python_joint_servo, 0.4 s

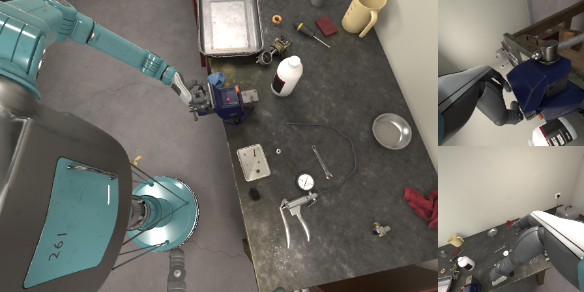R joints 89 38 -52 132 -113 88 -53, 387 -33 649, 14 78 -61, 95 -28 -14, 96, tips 15 -12 123, 21 106 124, 4 106 125. L joints -39 47 -4 86 6 34 -48, 297 433 147, 90 27 -35, -29 96 0, 16, tips 17 -25 107, 18 -67 108, 6 -45 63. Torso joints 618. Camera 372 35 939, -3 26 -97, 99 10 0
right.servo_j([1.553, 0.662, -0.915, 2.308, -1.976, 1.537, -0.930])
right.gripper.move(0.096)
right.move_thumb(0.015, -0.012, 0.123)
right.move_index(0.021, 0.106, 0.124)
right.move_middle(0.004, 0.106, 0.125)
left.servo_j([-0.673, 0.815, -0.067, 1.495, 0.098, 0.599, -0.833])
left.gripper.move(0.016)
left.move_thumb(0.017, -0.025, 0.107)
left.move_index(0.018, -0.067, 0.108)
left.move_middle(0.006, -0.045, 0.063)
torso.move(0.618)

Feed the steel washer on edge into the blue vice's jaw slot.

left.servo_j([-0.733, 0.837, -0.018, 1.571, 0.115, 0.564, -0.829])
left.gripper.move(0.028)
left.move_thumb(0.016, -0.017, 0.107)
left.move_index(0.016, -0.077, 0.107)
left.move_middle(0.006, -0.045, 0.069)
